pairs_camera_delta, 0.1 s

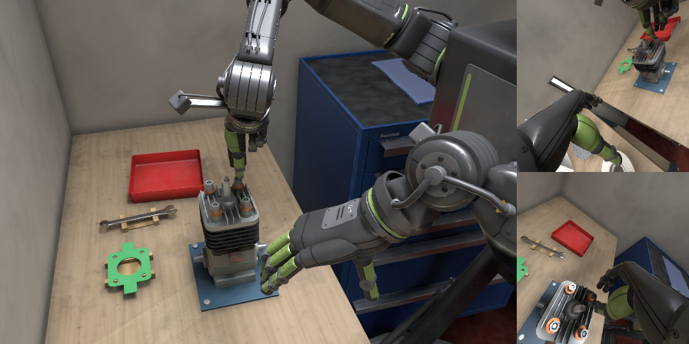R -36 -11 845, 1 84 54, -11 -54 84, 23, tips 15 28 124, 23 66 126, 6 66 125, -10 40 66, -21 39 59. L 77 132 560, 1 82 58, 96 16 -23, 96, tips 15 12 123, 21 -106 124, 4 -106 125, -13 -107 122, -28 -104 102. Base. Camera 706, 0 -82 -57

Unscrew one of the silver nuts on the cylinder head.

R: position x=-3 y=+13 z=+10 rotation rx=+0.0 ry=-0.2 rz=+0.2 grip=-1 thumb thumb_x=+0 thumb_y=+0 thumb_z=-1 index index_x=+0 index_y=+0 index_z=-1 middle middle_x=+0 middle_y=+0 middle_z=+0 ring ring_x=+0 ring_y=+0 ring_z=+0 little little_x=+0 little_y=+0 little_z=+0 | L: position x=+0 y=+0 z=+0 | base forward=+0 left=+0 turn_left=+0.0
